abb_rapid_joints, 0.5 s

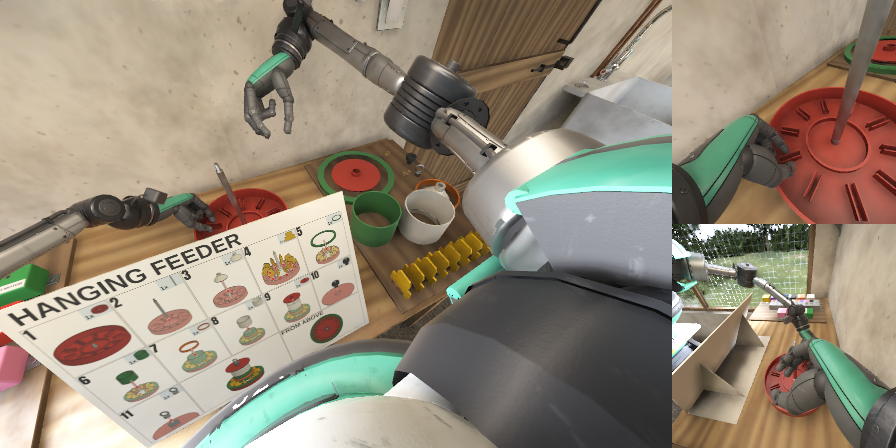R joints 85 26 -63 40 120 -111 -40, 509 -167 269, -63 13 -76, 20 98 0, 26, tips 15 26 124, 24 67 125, 6 67 125, -10 40 66, -22 39 59. L joints 73 34 -92 72 100 -33 6, 568 45 28, -22 -36 -91, -87 48 2, 5, tips 15 -32 124, 15 -61 125, 6 -44 75, -10 -40 66, -22 -39 60. Torso joints 320. Base. Head -31 50. Camera 88 -42 518, 50 -33 -80, -52 -85 3
T_ROB_R: MoveAbsJ [85.1,25.9,-62.7,39.8,120.0,-110.8,-39.7], vmax, fine, tool0;
T_ROB_R: g_MoveTo 26.3;
T_ROB_R: Set_thumb [14.8,26.1,124.4];
T_ROB_R: Set_index [24.0,67.4,125.3];
T_ROB_R: Set_middle [6.4,67.3,125.4];
T_ROB_R: Set_ring [-9.7,40.4,65.7];
T_ROB_R: Set_little [-21.6,38.9,59.4];
T_ROB_L: MoveAbsJ [73.3,33.8,-92.0,72.1,100.5,-33.5,5.6], vmax, fine, tool0;
T_ROB_L: g_MoveTo 5.3;
T_ROB_L: Set_thumb [14.9,-32.1,124.3];
T_ROB_L: Set_index [15.4,-61.1,125.2];
T_ROB_L: Set_middle [6.4,-43.7,74.7];
T_ROB_L: Set_ring [-10.3,-40.3,66.1];
T_ROB_L: Set_little [-21.7,-39.0,59.8];
Set_torso [320.1];
Set_base [0.0,0.0,0.0];
Set_head [-31.4,50.3];

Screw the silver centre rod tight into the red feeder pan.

T_ROB_R: MoveAbsJ [92.6,10.9,-62.7,37.2,110.8,-112.3,-65.4], vmax, fine, tool0;
T_ROB_R: Set_thumb [14.9,26.0,124.4];
T_ROB_R: Set_ring [-9.7,40.6,65.9];
T_ROB_R: Set_little [-21.0,39.7,58.6];
T_ROB_L: MoveAbsJ [73.3,33.7,-92.0,72.0,100.5,-33.6,5.6], vmax, fine, tool0;
T_ROB_L: Set_thumb [14.7,-32.2,124.4];
T_ROB_L: Set_index [15.2,-61.5,125.3];
T_ROB_L: Set_middle [6.3,-43.7,73.7];
T_ROB_L: Set_ring [-9.8,-40.3,65.9];
T_ROB_L: Set_little [-21.5,-39.0,59.9];
Set_base [0.1,0.2,0.0];
